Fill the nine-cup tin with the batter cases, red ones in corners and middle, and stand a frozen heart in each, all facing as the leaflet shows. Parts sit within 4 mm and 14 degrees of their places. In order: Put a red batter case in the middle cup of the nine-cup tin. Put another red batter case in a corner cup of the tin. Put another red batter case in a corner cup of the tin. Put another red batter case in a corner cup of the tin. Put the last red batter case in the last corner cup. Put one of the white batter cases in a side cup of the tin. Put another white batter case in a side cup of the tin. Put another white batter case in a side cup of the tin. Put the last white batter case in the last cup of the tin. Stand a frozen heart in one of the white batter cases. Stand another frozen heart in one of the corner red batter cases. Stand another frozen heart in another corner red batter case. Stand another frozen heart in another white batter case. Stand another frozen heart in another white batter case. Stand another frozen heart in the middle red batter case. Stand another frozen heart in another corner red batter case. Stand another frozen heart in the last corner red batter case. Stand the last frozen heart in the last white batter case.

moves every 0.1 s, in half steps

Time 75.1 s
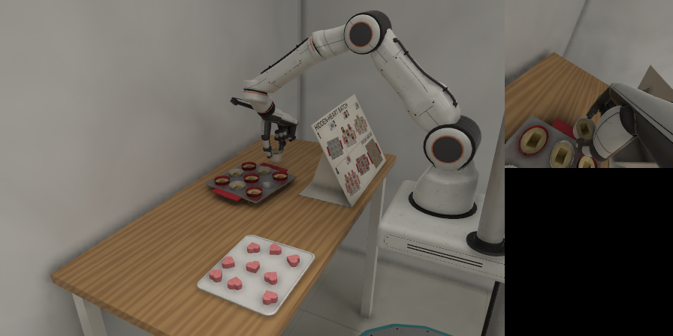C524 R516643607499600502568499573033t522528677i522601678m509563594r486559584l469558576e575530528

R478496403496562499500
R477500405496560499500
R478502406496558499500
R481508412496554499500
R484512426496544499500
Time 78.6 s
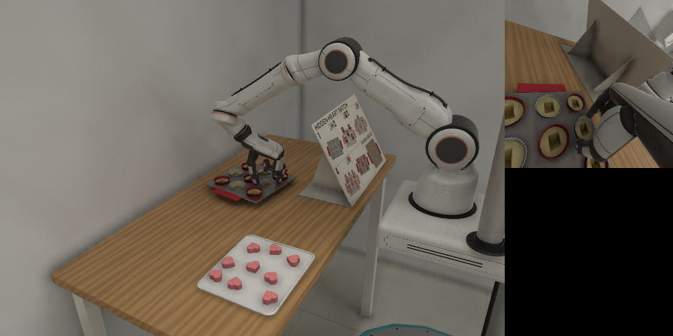C524 R508656574500600500599500510036t521526677i521604678m509563594r486559584l469558576e559545525

R500464473494480500500t500494500i500508500m500499504r500499503l500499502
R498468446491462497500t500496500m500499507l500500504
R496480428490448496500i500504500m500500508
R496490422488442495500m499500506r500500503l500500502
R494496418488440492500m499500504l500500502
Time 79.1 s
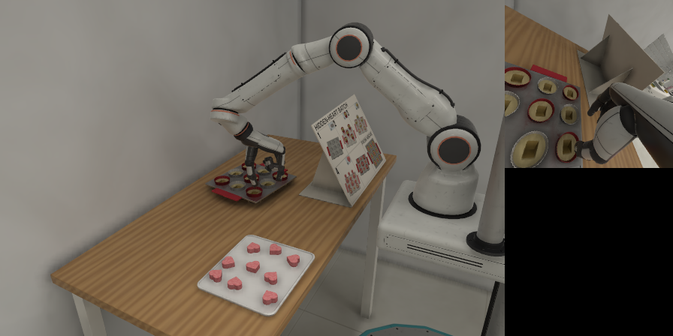C524 R508650561503600493591500541044t521522677i521611678m509562602r486558588l469558580e564535515

R494498418487442491500r499500503
R495500414488442489500r499500503l500499502
R495500417491442489500r500500503
R494500415493440490500m500500501l501499501
R494500415493442490500r500499502l501499501
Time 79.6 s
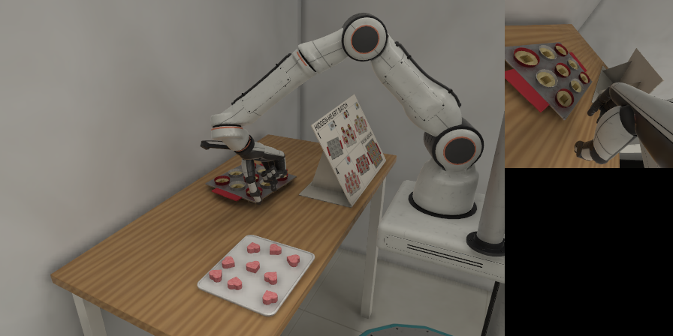C524 R506650537518598489554499584044t521522677i521611678m508562605r486558592l469557583e567529501

R495502414494442489500
R497504412495442487500l501499501
R497502412497440489500
R498502411498440487500
R500502412500442489500
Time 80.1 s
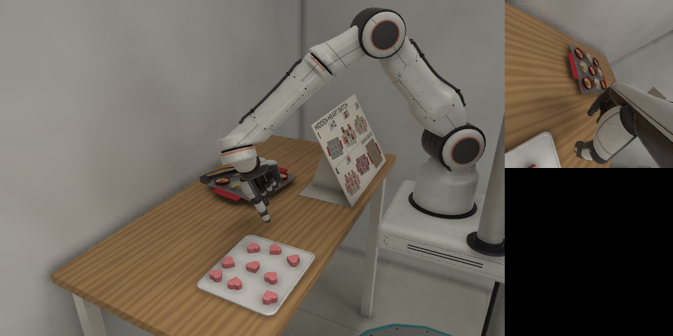C524 R505651511535594503493499600044t521522677i521611678m508562606r486557594l470555584e571525487

R499502409501442490500
R501502408502442489500
R502504409504442490500
R504504411504442490500
R505502409505442491500
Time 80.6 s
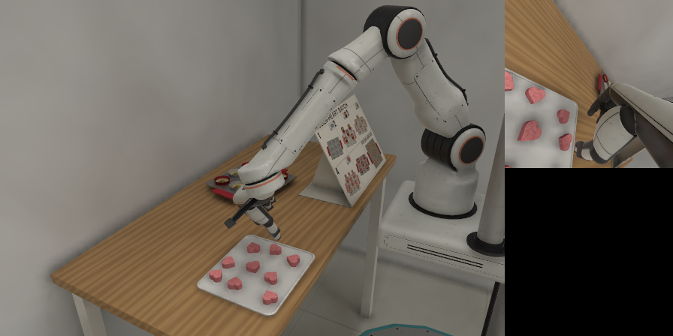C524 R505652487537589528440499580044t521522677i521611678m508562606r486557594l470555584e577524474

R506502408505440491500
R508502409507442493500
R508504409507442495500
R509504410507440495500
R511502412508442497500
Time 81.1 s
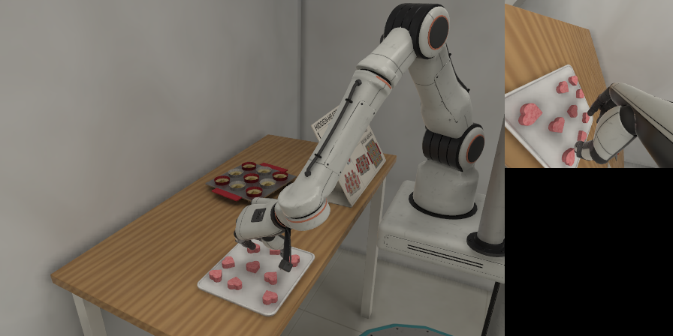C524 R506653463519583553406500534044t521522677i521611678m508562606r486557594l470555584e585522464

R511502412510442498500
R511504412510440498500
R512504416508442500500
R513502427507450501500
R509502440504458501500
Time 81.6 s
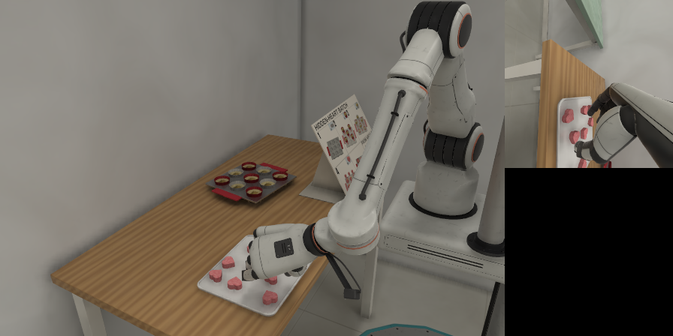C524 R507653440487575564402500480044t521522677i521611678m508562606r486557594l470555584e592522457

R506502462503472500500
R502500480500484500500
R501500493499492501500
R500500500
hold
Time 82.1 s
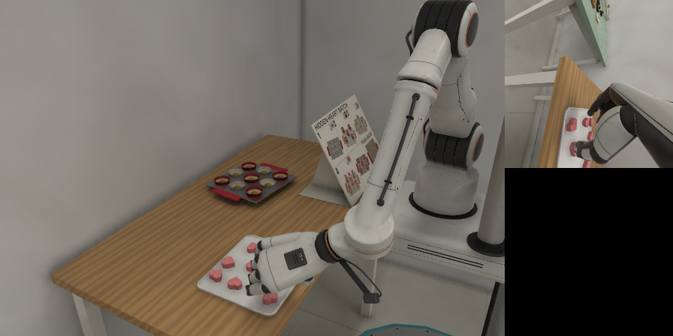C524 R507654433476574563406500465044t521522677i521611678m508562606r486557594l470555584e594521457

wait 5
R500498503
hold
hold
hold
R501504501t500507500i500494500
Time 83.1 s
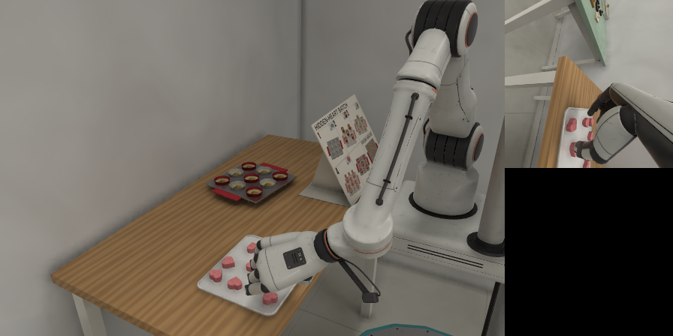C524 R507654434477574563406500465043t521522677i521611678m508562606r486557594l470555584e594521457

R501510501t500512500i500488500
R499516501t500512500i500488500
R499518501t500504499i500496499m500500499r500500499l500500499
R501520501i500497500m501500500r500500499l500500501
R501522501500498500500t500499500i500498500r500501500l500500501
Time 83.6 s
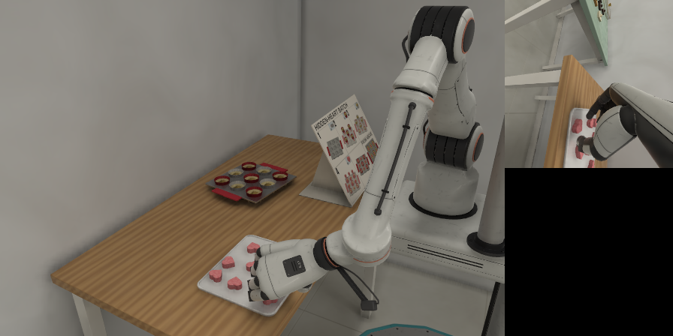C524 R507659434477574563406500465027t521532676i522599678m509562605r486557593l470555584e592523454

R501520501t500504500i500494499m500500498r500500498l501500499
R501516501t500500501i499499500m499500500r500500501l501500500
R501512501t500501500i500499500r500500501
R501508501t500504499i500496499m500500499r500500498l500500499
Rt500502500i500501500m500500501r499500500l500500501
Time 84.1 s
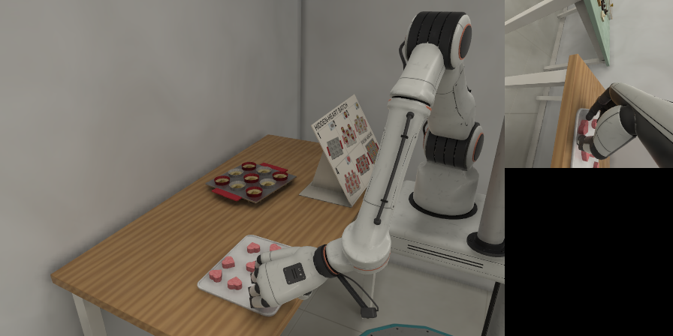C524 R507663433476574563406500465022t522535676i522596678m509562604r486557593l470555584e590526452

Ri499502500r500500501l500500501
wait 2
Rt500505500i500496500
hold
Rt500505500i500496500
Rt500501500i500499500
Rt500503499i500497499m500500498r500500498l501500498
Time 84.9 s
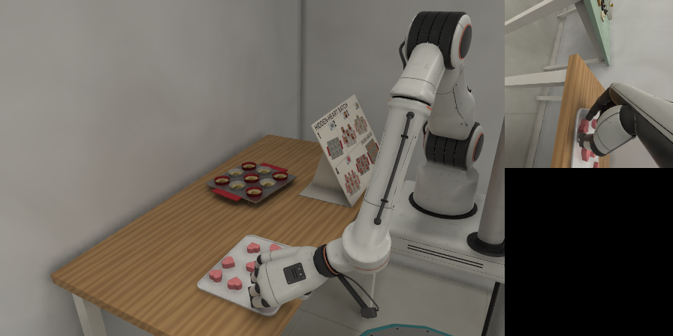C524 R507663433476574563406500465018t522540677i522595678m509561605r486557594l470555585e590526452

Rm500500496r500500496l501500496
Rt500504499i500496499m500500495r500500496
Rm500500496r500500496l500501497
Rm500500496r500501497l500501497
Rr500501497
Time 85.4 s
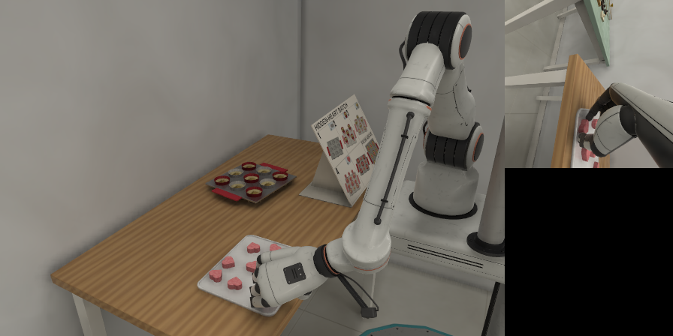C524 R507663433476574563406500465017t521540676i522594678m509562600r486557589l470556580e590526452

Rr500501498
R500494503
R500484503
R496482510500504500500
R485486525500512500500
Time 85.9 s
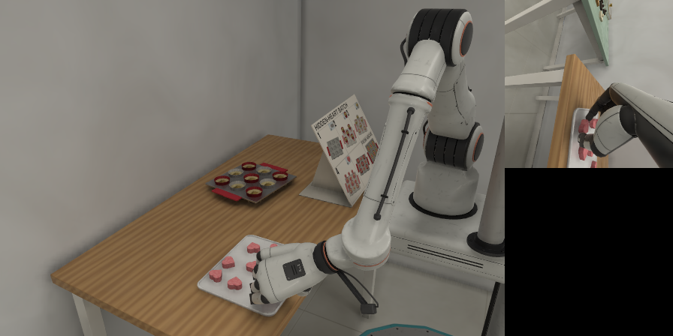C524 R507660434477574563406500466017t521540676i522594678m509562598r486558587l470557579e591524454

R477494531500514500500
R481498526500510500500
R491502516500506500500
R499508507
R500512503
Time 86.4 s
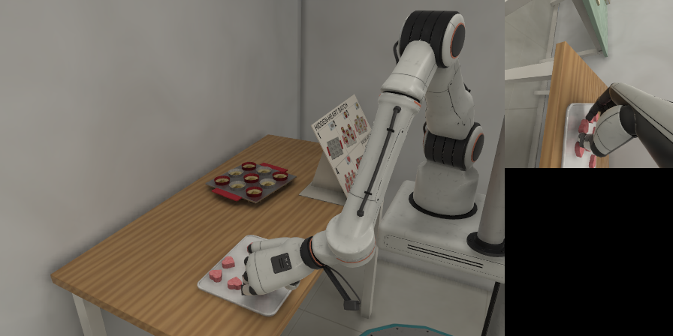C524 R503660440483574565404501474017t521540676i522594678m509562598r486558587l470557579e588526454

R501510501
hold
R501500501
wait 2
R501500501t500502500i500498500
R501502501t500499500i500499500
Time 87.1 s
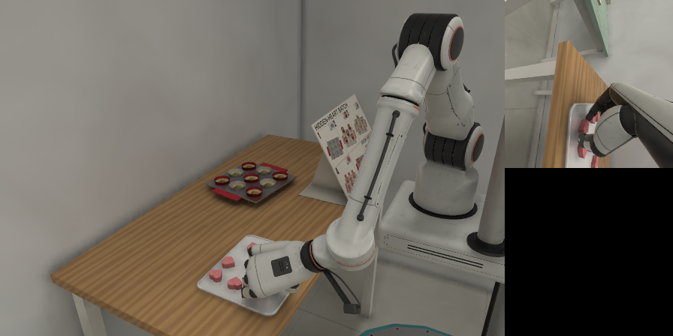C524 R503662440483574565404500474017t521540676i522594678m509562598r486558587l470557579e587527453

R501500501i500501500
R501496501t500498500i500502500
R501482501501500501500t500498500i500503500
R500470500506502503500t500497500i500503500
R500470494517502505500t500491500i500509500m500500503r500500503l500500502
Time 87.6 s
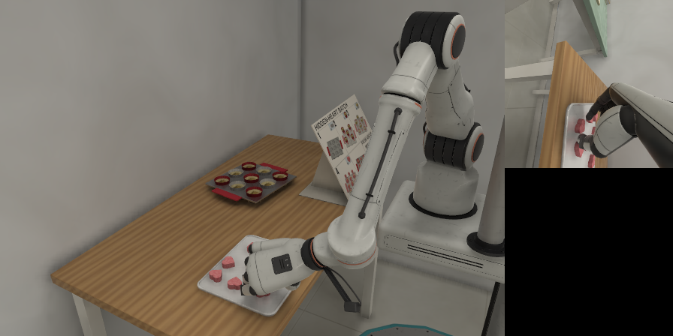C524 R503659440482573566403500474022t521537677i522598678m509562598r486558587l470557579e588526454

R502478489529502507500t500490500
R504486490529502507500m500500503r500500503l500500502
R503490494520502505500m500500505r500500503l500500502
R501494499511502502500l500500502
Rr499500503l500500502
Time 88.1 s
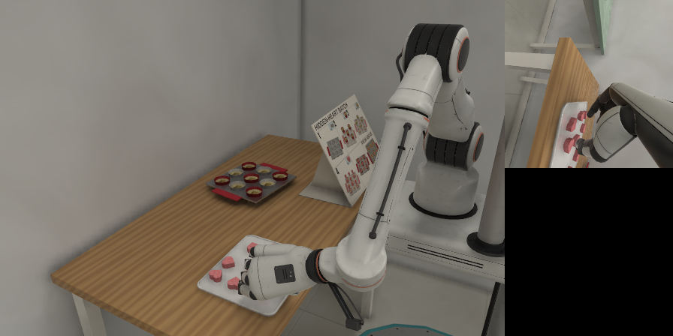C524 R503655438480558579403500476035t521527677i522606678m509561604r486558591l469556582e587531447

Rr500499502l501500502
Rl501499501
Rl501499501
hold
R501502501t500503500i499498500
R501516501500498500500t500506500i499496500
R501530501i500495500
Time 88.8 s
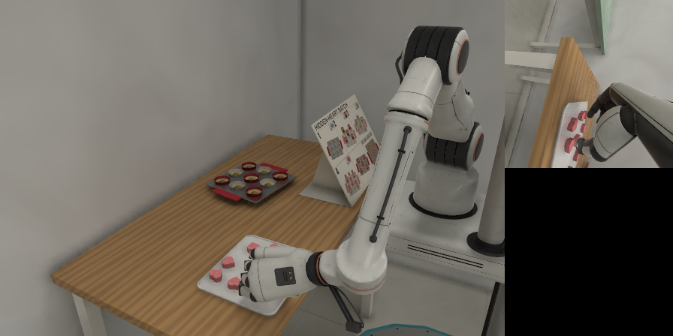C524 R503655438480557579403500476033t521528677i521605678m509561605r486557594l470555584e587532446

R501536501t500505500i500495500
R501532501t500504500i500495500
R501520501t500504500i500495500
R501510501t500504500i500495500
R501504501t500504500i500495500
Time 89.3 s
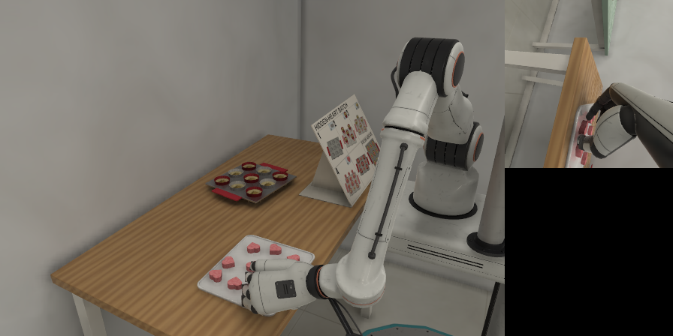C524 R503663438480557580403500475022t521536677i522597678m509561605r486557594l470555584e584536443

Rt500504500i500495500
Rt500504500i500495500
Rt500505500i500494500
Rt500502499i500497499
Rt500503499i500496499m500500497r499501497l500501497
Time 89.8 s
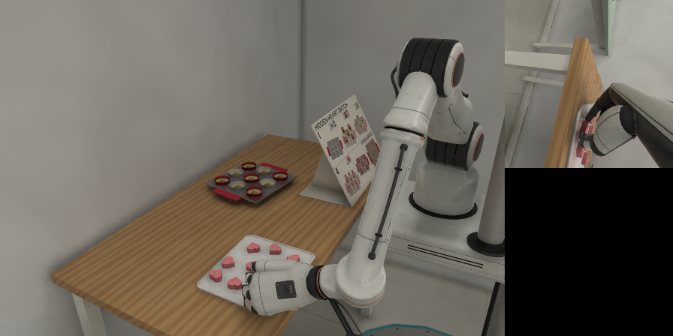C524 R503664438480557579403500475016t521539677i522592678m509562605r486557594l470555584e584536443

R501496501m500500496r500500496l501500496
R500484503t500506499i500495499m500500495r500500496l501500496
R499470507501502499500m500500496r500501496l500501497
R487462532504512490500
R474460560509524481500m500500497r499501497
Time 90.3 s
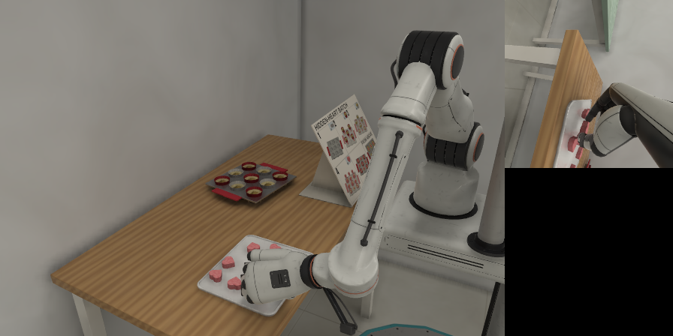C524 R502657443487556582402506481016t521540677i521592678m509562599r486558587l469557579e585533446

R468466582510530471500
R469474592507532466500
R473478597504532463500
R477482596501530460500
R479484593496526458500
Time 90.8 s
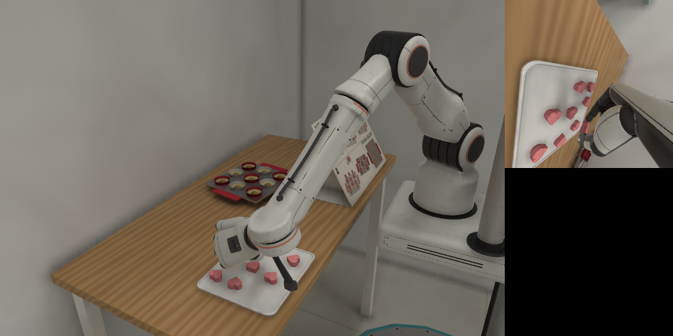C524 R496651468530549582409540510016t521540677i521592678m509562597r485558586l469557579e573534457

R482486593490524455500
R484484594483522457500
R486486591479518458500
R488486592473516461500
R488488592468514464500
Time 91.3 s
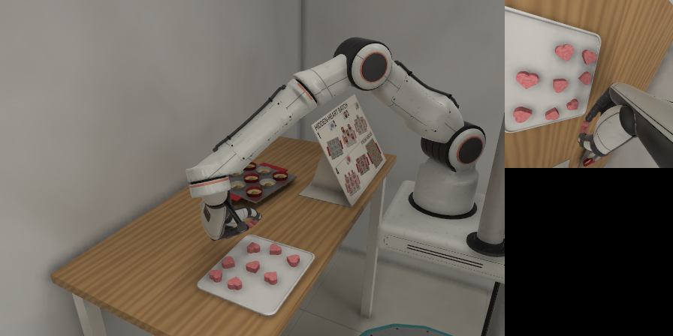C524 R494648492563544564435575512016t521540677i521592678m509562597r485558586l469557579e560539473

R491486592463510469500
R491486595459508470500
R494486595455506475500
R495488596454504482500
R500488600451504488500
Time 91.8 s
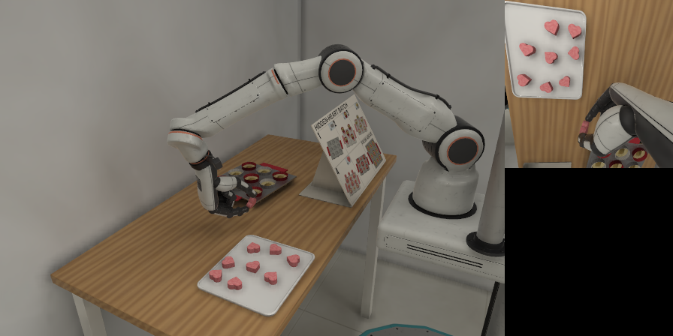C524 R492645514576548543454587484016t521540677i521592678m509562597r485558586l469557579e552546495

R504490599450502492500
R507490599450500498500
R511492603451500503500
R517494603449500508500
R521494601450500513500
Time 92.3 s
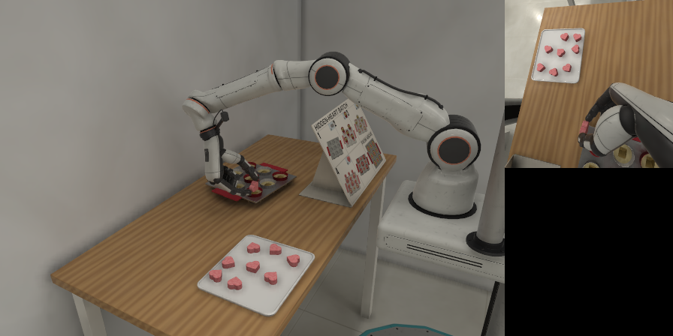C524 R494644543575564514454566441016t521540677i521592678m509562597r485558586l469557579e551554520

R525496597451500517500
R531498597454502520500
R536502596456504524500
R540502592456504527500
R541504582459506530500
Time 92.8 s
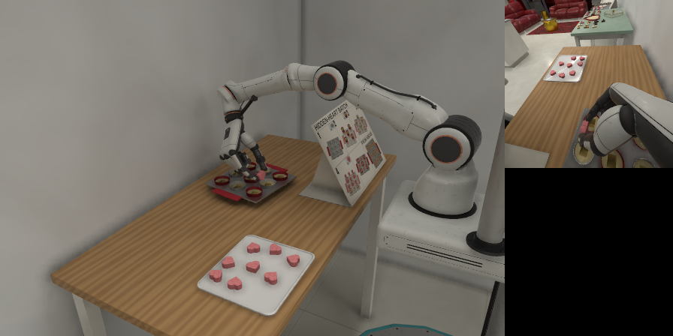C524 R501644567557580481442523422016t521540677i521592678m509562597r485558586l469557579e559564544

R541506568463506528500
R533506547474506519500
R521510525485504510500
R510514507
R504520498499500499500
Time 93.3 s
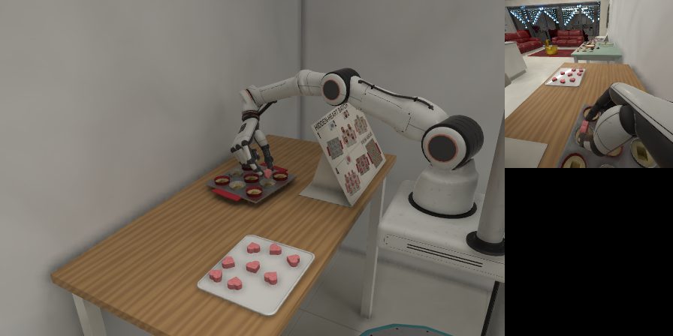C524 R506647575544582464437500422016t521540677i521592678m509562597r485558586l469557579e565572555

R501516496
R503514497
R501508499
R501504499
hold
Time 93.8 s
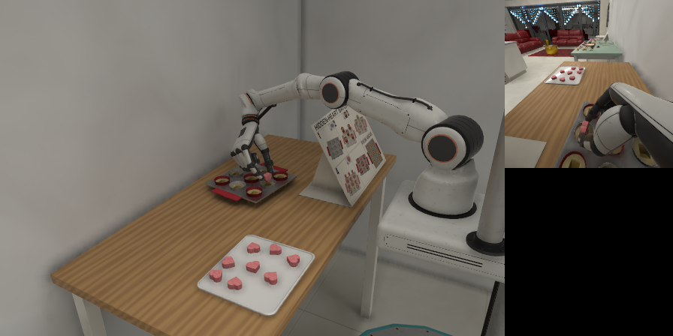C524 R506651575545582464437500422016t521540677i521592678m509562597r485558586l469557579e565574556

hold
hold
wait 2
R503498497
R503498494
hold
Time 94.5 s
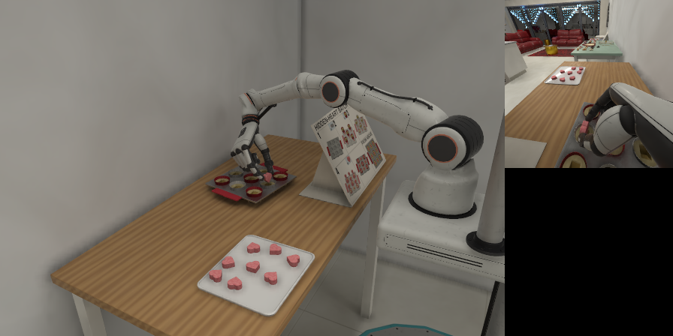C524 R506650574545582464437500422016t521540677i521592678m509562597r485558586l469557579e565573555

hold
hold
R504508498
R504516498
R504516498
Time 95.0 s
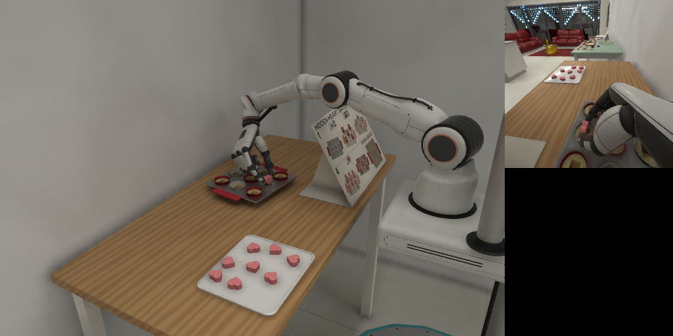C524 R506653574545582464437500422016t521540677i521592678m509562597r485558586l469557579e565574555

R501510499
R501504499
hold
hold
R501500499t500503500i500497500
R501502499t501500500i500499500
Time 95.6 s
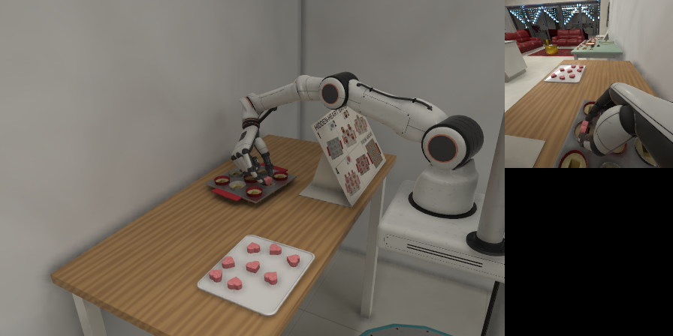C524 R506654574545582464437500422016t521540677i521592679m509562597r485558586l469557579e565575556

Rt500499500i500501500
Rt499498500i500502500
Rt499498500i500503500
R504498498t499497500i500503500
R503484497t499490499i500508499m500500503r500500503l500499502
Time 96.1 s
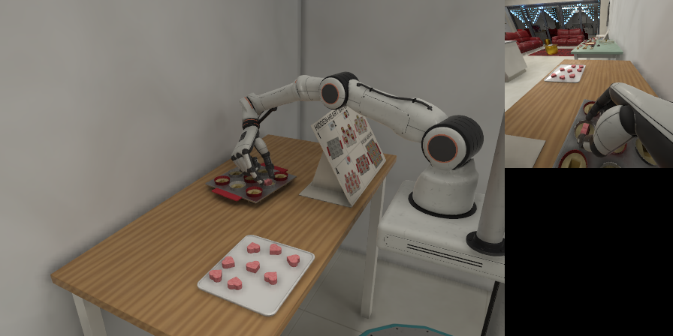C524 R506654574545582464437501422020t522537677i521595679m509562597r485558586l469557579e565575556

R498470493503500497500t499487499i500511499m500499505r500499504l500500502
R485462467514498485500t500492500m499500506r500498504l500500502
R471468437524496471500r500500503l501500502
R463476416534494463500m500501503r500500503l501500502
R463486408540494463500m500500502l501500502
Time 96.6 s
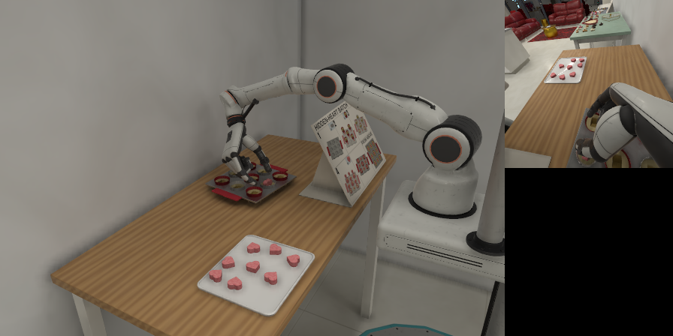C524 R501646561563575481442530424037t521526677i521606678m509562604r486557592l469557582e559566545

R464492404544498464500m500500502r500500502
R467494404547500470500l500499501
R469496403550500475500l500499501
R471498402550500481500l501499501
R475500400552502485500
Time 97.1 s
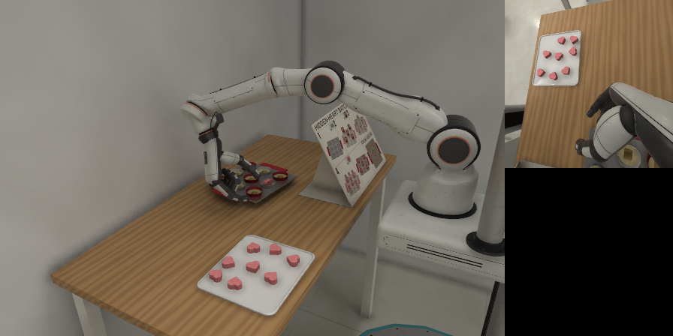C524 R493645539581559509455571445036t521526677i521606678m509562605r486557594l469556584e549560522

R476500399553502492500
R479500402552502499500
R482502399554502504500
R486504400553500508500
R488504401550498514500
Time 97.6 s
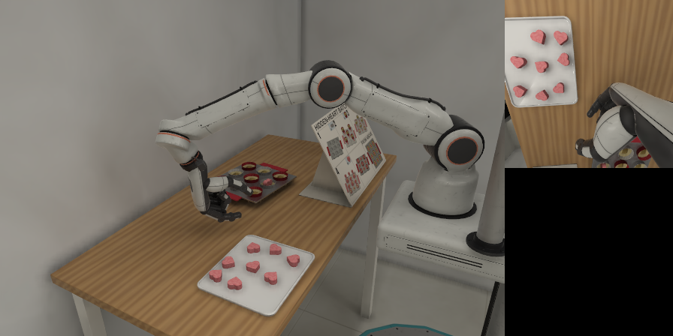C524 R487645510582545536454589494036t521526677i521606678m509562605r486557594l470555584e547555496

R489504403549498521500
R493508401548498525500
R496508398545496531500
R498508400541492535500
R501508402537490537500
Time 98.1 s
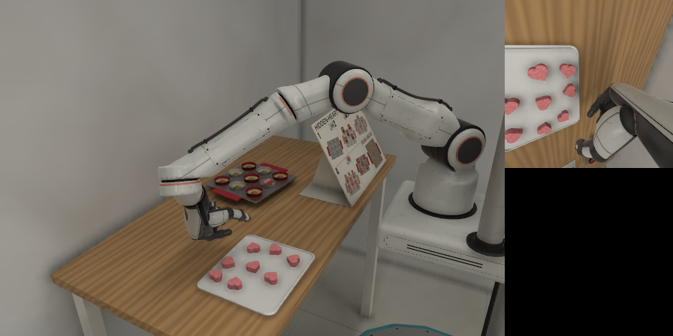C524 R484648484568546558431568527036t521526677i521606678m509562605r486557594l470555584e552551473

R503510402534490540500
R506512402530486544500
R509512402526484546500
R512512405523482546500
R512514410519478545500
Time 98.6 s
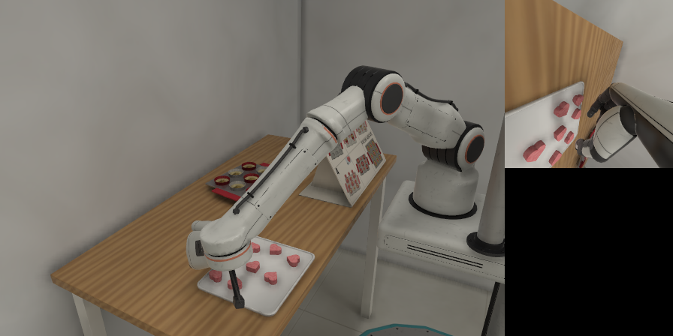C524 R483651460541551576409529529036t521526677i521606678m509562605r486557594l470555584e562550452

R514514420513478539500
R513512439508482532500
R511510459505486524500
R509506476503492514500
R504502490
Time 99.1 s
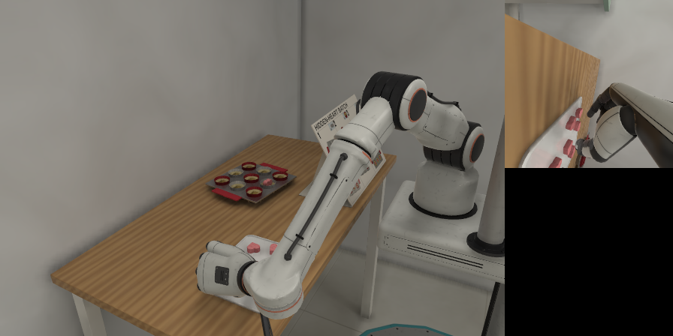C524 R485655445514552585401500516036t521526677i521606678m509562605r486557594l470555584e569551442

R501500499501498501500
hold
hold
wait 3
R502500504
hold
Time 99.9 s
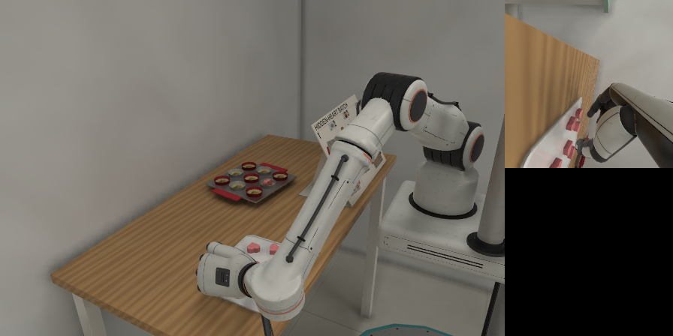C524 R485655445513551585401500515036t521526677i521606678m509562605r486557594l470555584e569552442

hold
hold
R501516501500502500500t500506500i500496500
R501534501
R501538501500502500500t500506500i500496500
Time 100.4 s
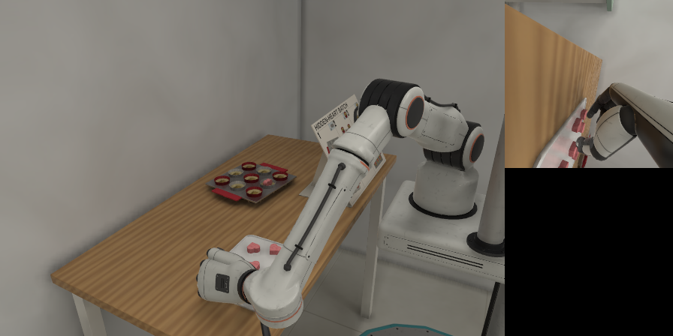C524 R485660445514551585401500516030t521532677i522603678m509562605r486557594l470555584e568554441

R501530501t500505500i500496500
R501520501t500504500i500496500
R501510501t500504500i500496500
Rt500504500i499496500
R503500503t500504500i499496500
